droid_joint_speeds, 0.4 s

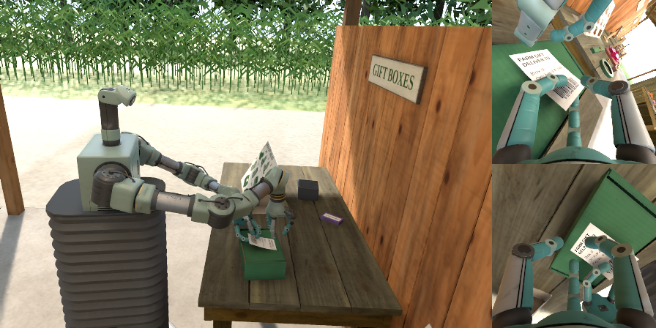R joints 78 14 -64 58 106 -122 -97, 653 -128 133, 8 0 -100, -99 6 -8, 40, tips 0 -28 147, 24 14 147, -25 14 147. L joints 54 23 -71 91 -102 29 -52, 553 -117 118, 27 -91 -31, -16 -36 92, 25, tips 0 20 147, 18 -10 146, -18 -11 146. Torso joints 384. Base. Camera 281 -1328 904, 17 92 -36, 98 -17 5

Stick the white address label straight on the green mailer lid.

[-0.15, 0.05, 0.00, 0.09, -0.15, 0.14, -0.06, 0.72, 0.000, 0.000, 0.000, 0.000, 0.000, 0.000, 0.000, 0.000, 0.000, -0.01, 0.01, 0.01, 0.02, -0.12, -0.04, 0.13, 0.82, 0.000, 0.000, 0.000, 0.000, 0.000, 0.000, 0.000, 0.000, 0.003, 0.000, 0.000, 0.000, 0.000]
